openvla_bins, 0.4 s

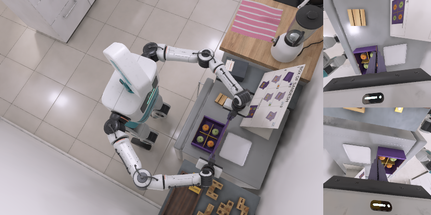R 293 283 1361, 32 -22 92, -89 -41 21, 3. L 399 59 1375, 3 40 91, 89 41 -21, 4. Base. Camera 2388, -9 -29 -95

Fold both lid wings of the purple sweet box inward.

127 128 128 129 131 136 1 127 127 128 127 126 121 1 128 128 128
